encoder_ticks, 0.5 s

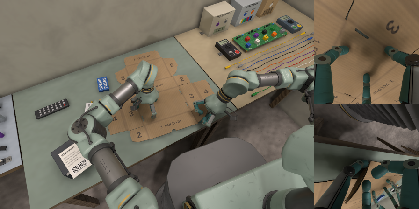R joints 75 50 -86 126 -114 74 145, 378 -103 19, -4 47 -88, 4 88 47, 11, tips 0 -3 148, 16 9 109, -16 9 108. L joints 76 24 -77 91 -143 120 89, 520 95 18, -1 -1 -100, 43 90 -1, 90, tips 0 53 147, 46 -26 147, -46 -27 147. Torso joints 258. Base. Camera 93 215 763, 49 -19 -85, -35 -94 1
2900,2613,1067,3484,756,2894,3695,11,0,-3,148,16,9,109,-16,9,108,2909,2319,1178,3089,417,3414,3060,90,0,53,147,46,-26,147,-46,-27,147,258,0,0,2048

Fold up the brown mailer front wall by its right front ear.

2949,2545,1084,3267,992,3047,3516,12,0,4,144,16,10,109,-16,9,108,2898,2318,1172,3094,402,3406,3076,91,0,53,147,46,-36,147,-43,-24,147,258,0,0,2048
